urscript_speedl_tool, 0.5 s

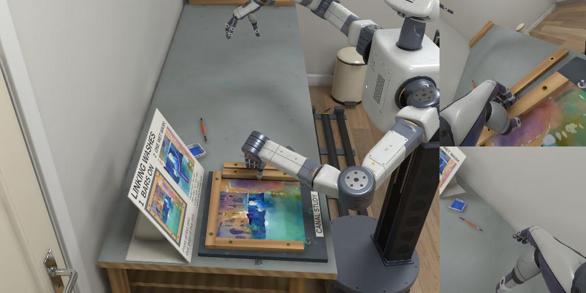R 87 794 1751, 0 100 0, -99 0 -10, 96, tips 15 -12 123, 21 106 124, 4 106 125, -13 107 122, -28 104 102. L 129 1067 1233, -1 100 1, -12 1 -99, 25, tips 15 -25 124, 21 -65 125, 4 -65 125, -13 -64 122, -28 -61 109. Base. Camera 1934, -1 61 79, 100 1 0

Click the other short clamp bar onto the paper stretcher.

speedl(in_tool([0.000, 0.000, 0.000, 0.00, 0.00, 0.00]), a=5) # right
rq_move(0) # right
set_thumb([0.000, 0.000, 0.000]) # right
set_index([0.000, 0.000, 0.000]) # right
set_middle([0.000, 0.000, 0.000]) # right
set_ring([0.000, 0.000, 0.000]) # right
set_little([0.000, 0.000, 0.000]) # right
speedl(in_tool([-0.003, 0.000, 0.015, 0.00, 0.00, 0.00]), a=5) # left
rq_move(232) # left
set_thumb([0.008, -0.052, -0.028]) # left
set_index([-0.001, 0.030, -0.012]) # left
set_middle([0.000, 0.016, -0.008]) # left
set_ring([0.002, 0.007, -0.003]) # left
set_little([0.000, 0.002, 0.000]) # left
set_base([0.000, 0.000, 0.000])
